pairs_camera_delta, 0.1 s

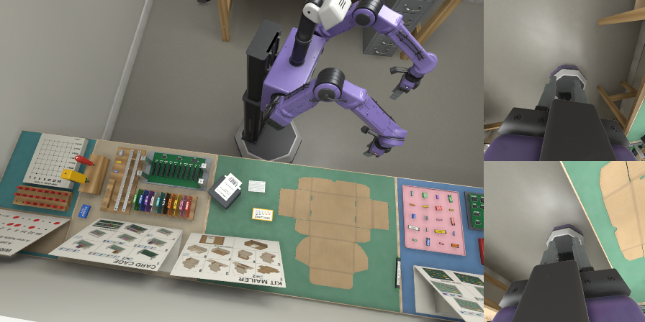R 585 -49 1143, 5 22 98, -49 86 -16, 32. L 756 -332 1224, -2 36 93, -50 81 -33, 32. Base. Camera 1243, -2 -29 -96

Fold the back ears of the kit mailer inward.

R: position x=+0 y=-1 z=+0 | L: position x=+0 y=-1 z=+0 rotation rx=+0.1 ry=+0.0 rz=-0.1 | base forward=+63 left=+1 turn_left=+0.8
